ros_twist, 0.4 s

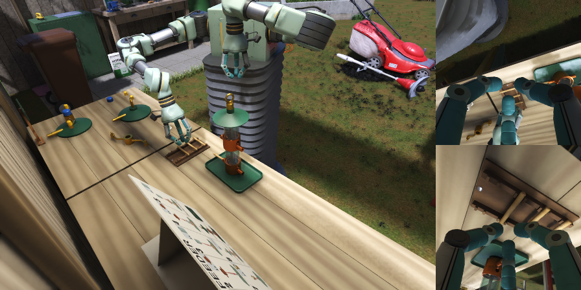R 531 -46 70, 11 33 -94, -94 34 0, 17, tips 0 -16 147, 14 9 147, -14 9 146. L 319 95 279, 0 0 -100, 16 99 0, 19, tips 0 17 147, 15 -9 147, -15 -9 146. Base. Camera 1158 498 663, -68 -41 -61, -47 88 -7

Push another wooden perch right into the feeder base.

right_twist: {linear: {x: -0.001, y: -0.001, z: 0.000}, angular: {x: 0.00, y: 0.00, z: 0.00}}
right_gripper: {position: 0.017}
right_thumb: {thumb_x: 0.000, thumb_y: 0.000, thumb_z: 0.000}
right_index: {index_x: 0.000, index_y: 0.000, index_z: 0.000}
right_middle: {middle_x: 0.000, middle_y: 0.000, middle_z: 0.000}
left_twist: {linear: {x: -0.025, y: 0.006, z: -0.023}, angular: {x: 0.00, y: 0.00, z: -0.02}}
left_gripper: {position: 0.019}
left_thumb: {thumb_x: 0.000, thumb_y: 0.000, thumb_z: 0.000}
left_index: {index_x: 0.000, index_y: 0.000, index_z: 0.000}
left_middle: {middle_x: 0.000, middle_y: 0.000, middle_z: 0.000}
cmd_vel: {linear: {x: 0.000, y: 0.000}, angular: {z: 0.000}}
